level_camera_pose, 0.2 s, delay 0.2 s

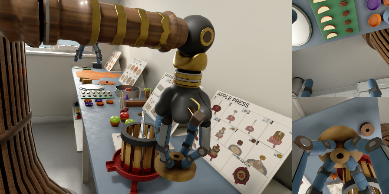R 99 270 437, 1 100 0, -73 0 68, 31, tips 0 -26 179, 24 -1 179, 1 25 179, -26 0 179. L -408 192 1542, 0 100 0, 78 0 -63, 195, tips 0 110 179, 110 0 179, 0 -110 179, -110 0 179. Base. Camera 479, 3 28 96, 100 -9 0
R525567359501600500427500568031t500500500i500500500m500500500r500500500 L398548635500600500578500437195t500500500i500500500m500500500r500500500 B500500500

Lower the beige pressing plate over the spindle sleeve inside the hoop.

R520550370500600500427500568016t500513493i478501488m500478488r522500489
